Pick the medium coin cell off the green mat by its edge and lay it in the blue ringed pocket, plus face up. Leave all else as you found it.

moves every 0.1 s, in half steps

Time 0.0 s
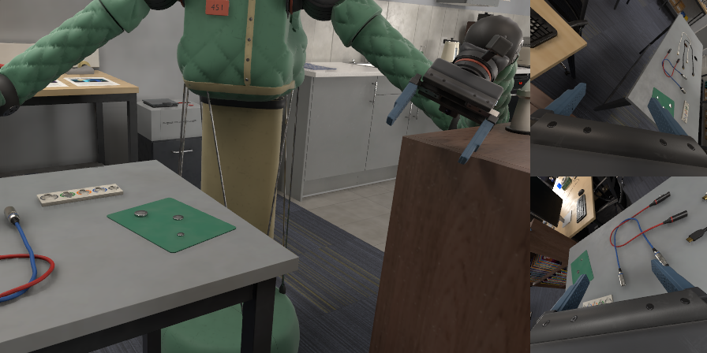C519 R373552442562560449422536449110e317564586 L563541425444565448418467547110e638561558

R500498502 L500496502500500500460
L489496504500502498460
L470494510499504496460
L446494515499504496460
L429494521499506494460
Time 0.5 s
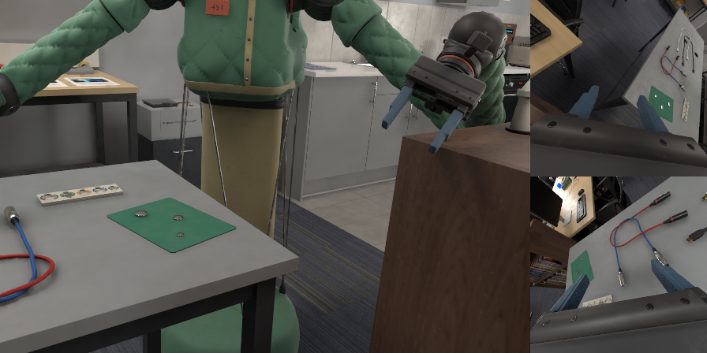C519 R373552442562560449422536449110e317564586 L555541427445566450418469549057e637561556

L412498529498508492460
L403502533498510490500e461518461
L397510536498512488500e454522458
L399514536498512490500e453522459
L403518537498510490500e453520463
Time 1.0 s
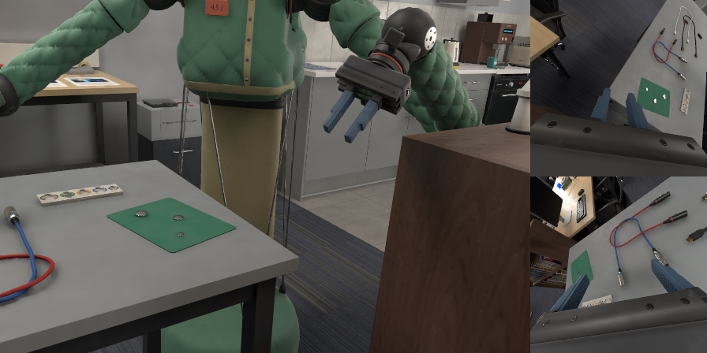C519 R373552442562560449422536449110e317564586 L529544435447571454421478557029e629565547

L400522537498510490500e447522464
L402526539498510490500e446524464
L402530539498512490500e444526465
L407532536498512490500e444526469
L408536538498510490500
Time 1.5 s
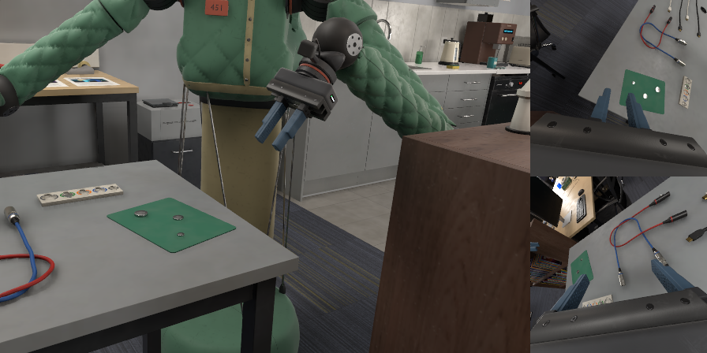C519 R373552442562560449422537449110e317564586 L502552444449575458425487565029e616571539

L410540537498510490500
L412544537500510490500
L415550534500510490500
L417558532498512490500
L424562528498512490500
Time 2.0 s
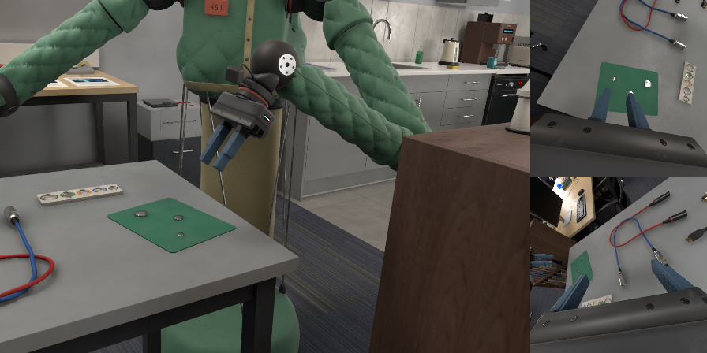C519 R373552442562560449422537449110e317564586 L478567452453579461431495572029e601577534

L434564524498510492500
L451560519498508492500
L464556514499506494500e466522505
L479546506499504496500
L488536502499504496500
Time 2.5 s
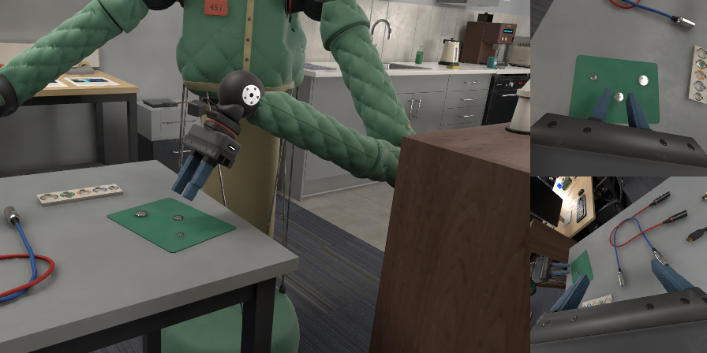C519 R373552442562560449422537449110e317564586 L467581456456582463435499576029e593583535

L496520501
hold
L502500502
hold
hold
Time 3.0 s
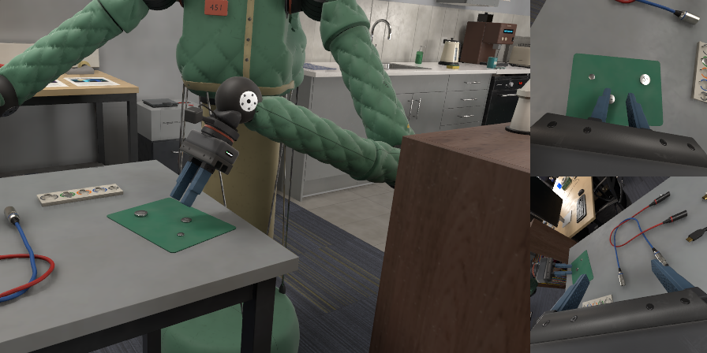C519 R373552442562560449422537449110e317564586 L466584455456582464436500577029e592583535

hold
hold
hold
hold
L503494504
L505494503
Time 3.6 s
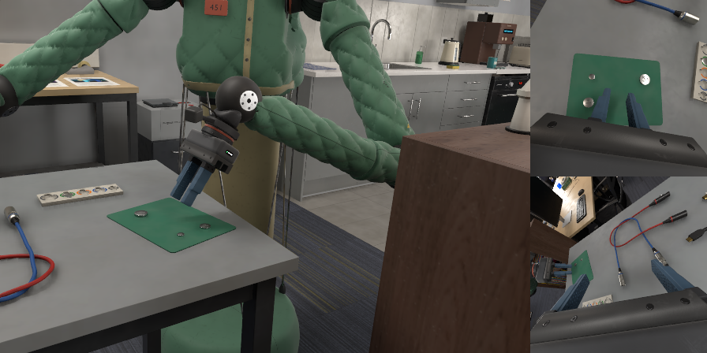C519 R373552442562560449422537449110e317564586 L466584455456582464436500577029e592583535

hold
hold
L502498502
L513500493
L525504484
L534508478
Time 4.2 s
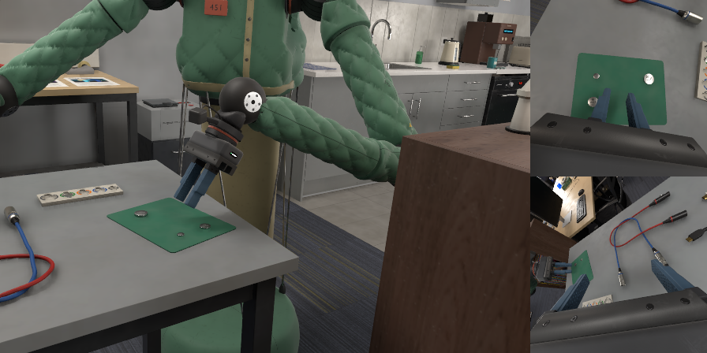C519 R373552442562560449422537449110e317564586 L469584454456582464436500577029e594582535

L538510476
L536512476
L529516482
L520518488
L515516493
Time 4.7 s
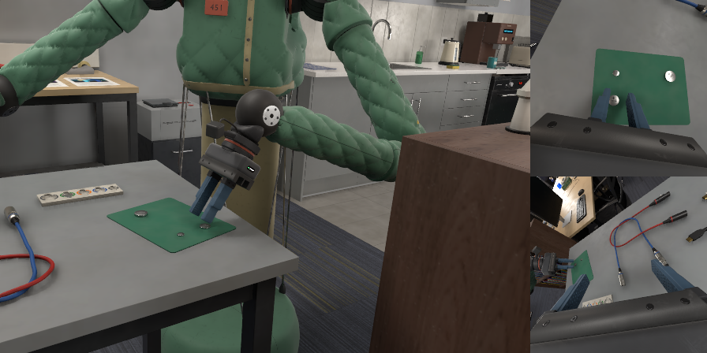C519 R373552442562560449422537449110e317564586 L477589448456582464436500577029e600581537

L509514496
L506512499
hold
hold
hold
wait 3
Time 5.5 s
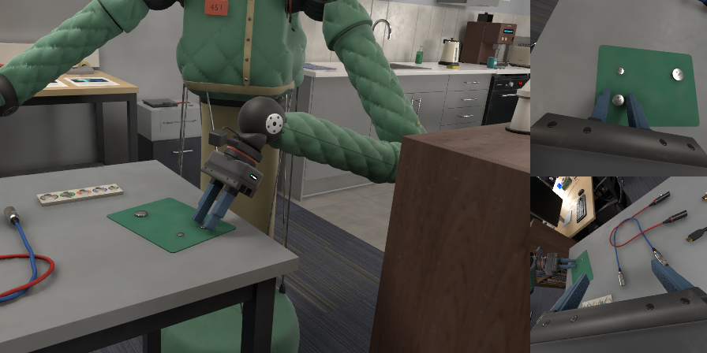C519 R373552442562560449422537449110e317564586 L478592447456582464436500577029e600581538

hold
L501498504
L501496504500502500497
hold
L502498502500500500500
L502498502500498500497
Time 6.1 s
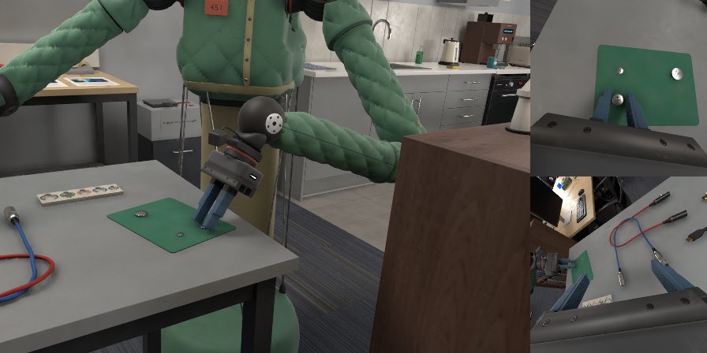C519 R373552442562560449422537449110e317564586 L477592448456582464436500577022e600581538

hold
L500496502500500500497
hold
L502498502500500500497
hold
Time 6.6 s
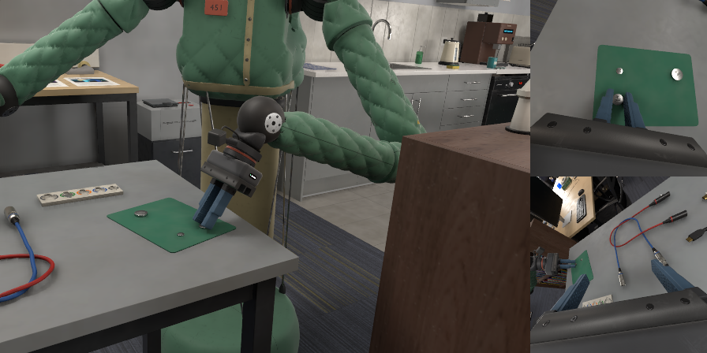C519 R373552442562560449422537449110e317564586 L477591448456582464436500577019e600581538

hold
hold
hold
L501482504
L499466506
L488452513498504500500
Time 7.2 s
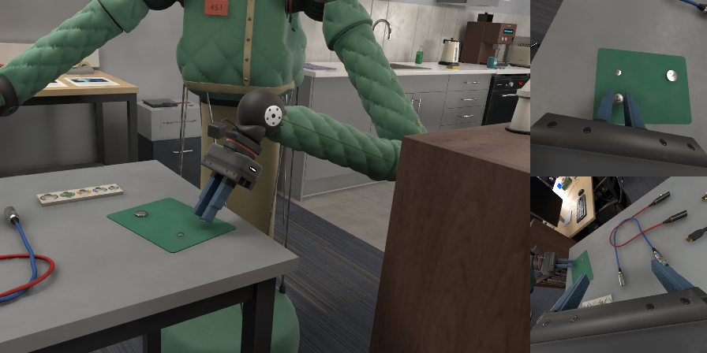C519 R373552442562560449422537449110e317564586 L477587448456582464436500577019e600580537

L476444521498506500500
L454446536500508500500
L437454550502512502500
L426466558500516502500e444512477
L423478563500516500500
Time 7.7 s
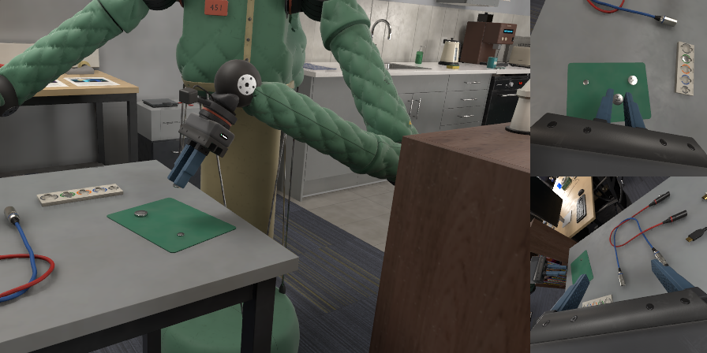C519 R373552442562560449422537449110e317564586 L461576460452582469445500584019e592580531

L420488566500514500500
L421494564500514500500
L420502566500516500500
L423508563500516500500
L430514558500514502500
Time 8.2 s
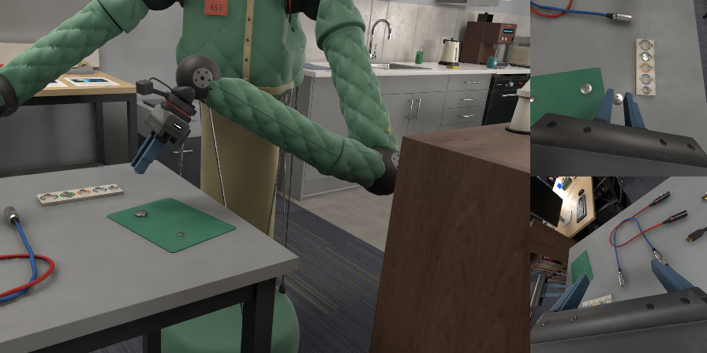C519 R373552442562560449422537449110e317564586 L441576475449582475456500590019e577584527

L438518554500512502500
L448522546500510500500
L458522535500508500500e463516510
L474520524
L483518516
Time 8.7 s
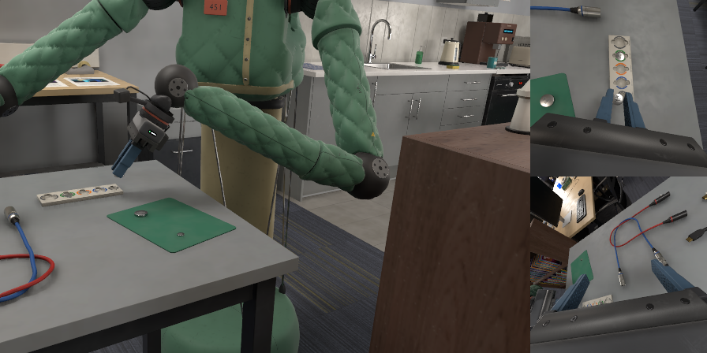C519 R373552442562560449422537449110e317564586 L427583486447582479463500593019e567588529

L494510509
L499500504
L502496502
hold
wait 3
L489500496
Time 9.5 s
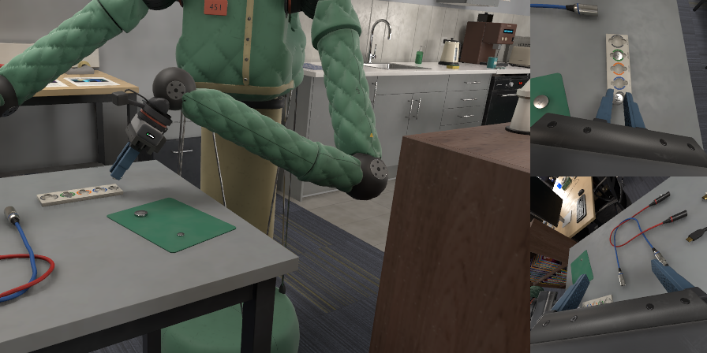C519 R373552442562560449422537449110e317564586 L426584486447582479463500593019e567589530

L476504493
L471510490
L474514491
L480514494
R503494504 L487514497
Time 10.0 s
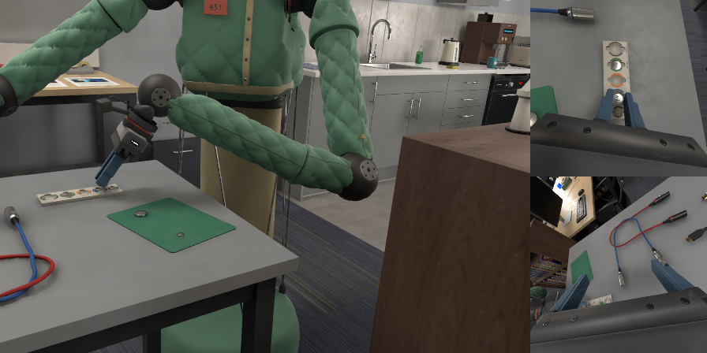C519 R373552442562560449422537449110e317564586 L419588483447582479463500593019e561589529

L494512499
L498508500
L500504500
hold
hold
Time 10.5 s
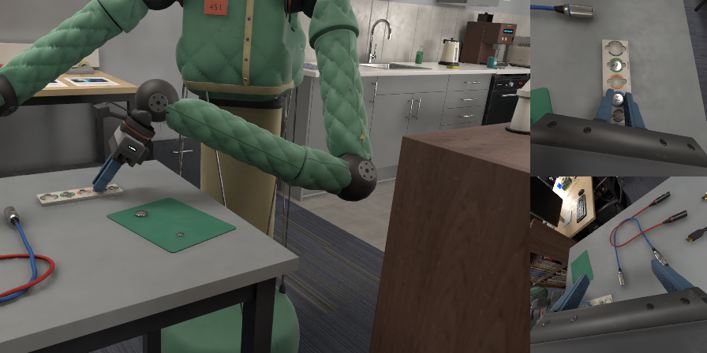C519 R373552442562560449422537449110e317564586 L418590483447582479463500593019e560590529

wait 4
L502496502500500500508
hold
hold
hold
L503490504
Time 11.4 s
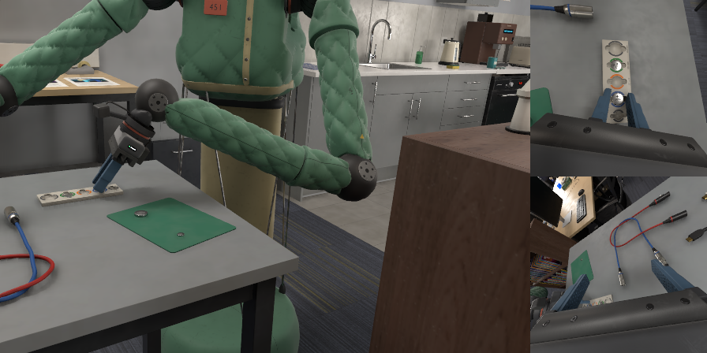C519 R373552442562560449422537449110e317564586 L418590483447582479463500593027e560590529

L503476504
L509460504500500500540
L518444506500500500540
L527434511498500500540
L534432515500500500540
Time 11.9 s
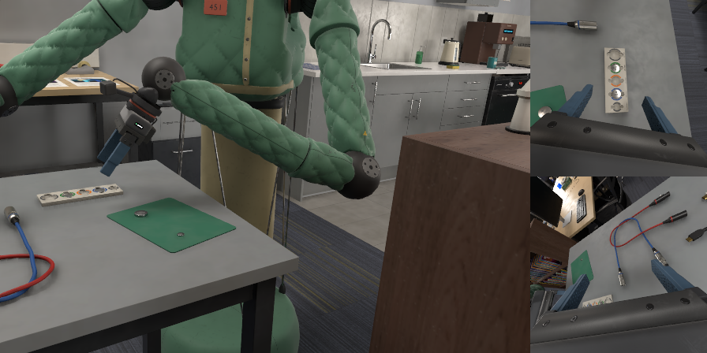C519 R373552442562560449422537449110e317564586 L422577485447582479463500593098e561587526

L536440515500500500522e507488486
L531452512
L519470510
L509484504
hold
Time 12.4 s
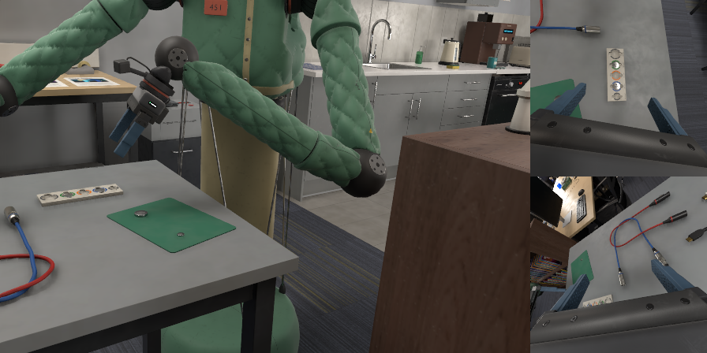C519 R373552442562560449422537449110e317564586 L428569487447582479463500593110e564585524

hold
hold
hold
hold
hold
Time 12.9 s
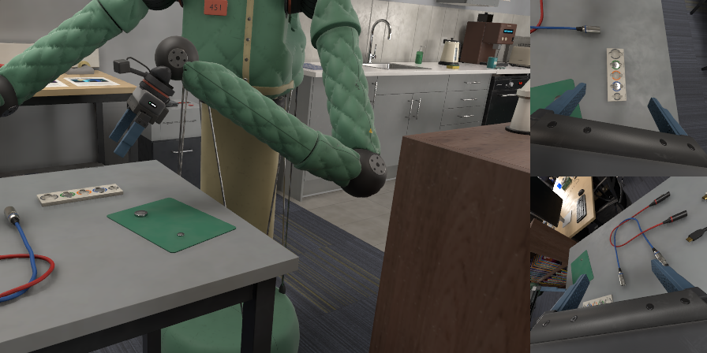C519 R373552442562560449422537449110e317564586 L428569487447582479463500593110e564585524

hold
hold
hold
hold
hold
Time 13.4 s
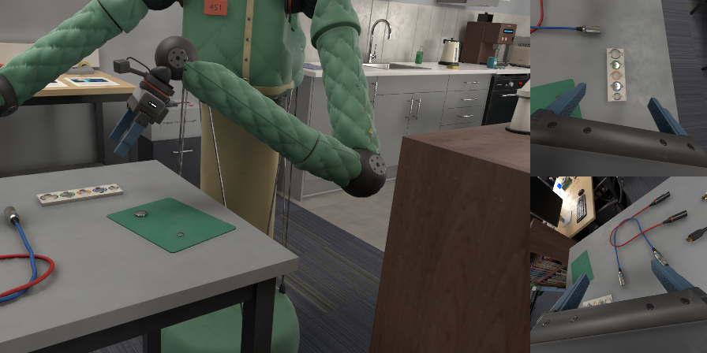C519 R373552442562560449422537449110e317564586 L428569487447582479463500593110e564585524

done
